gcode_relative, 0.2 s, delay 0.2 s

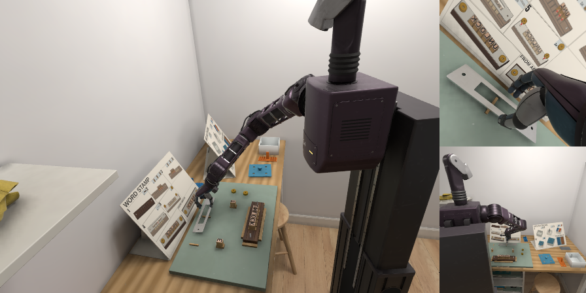R 481 -289 81, -9 4 -100, 98 -19 -10, 40, tips 12 13 105, 20 66 106, 5 66 106, -8 34 55, -18 33 50. Base. Camera 324 617 835, 6 -89 -45, -99 -1 -11

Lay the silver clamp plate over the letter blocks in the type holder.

G91 G1 X0.2 Y-0.6 Z-1.1
